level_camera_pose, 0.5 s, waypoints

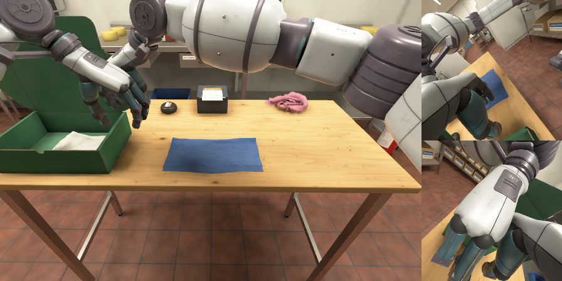R -232 270 527, -1 99 14, -99 -3 15, 56, tips 22 20 153, 30 96 154, 6 96 154. L -225 270 441, -1 100 8, -100 -1 0, 57, tips 21 -19 153, 30 -96 155, 5 -96 155. Base. Head 0 37. Camera 413, 0 60 80, 100 0 0
R442567382499599514401497515056t500500500i500500500m500500500 L444567360499600508400499500057t500500500i500500500m500500500 B500500500 E500500

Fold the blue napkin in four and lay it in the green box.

R489583381500600502400500502056 L490583359500600502400500500057m500501500
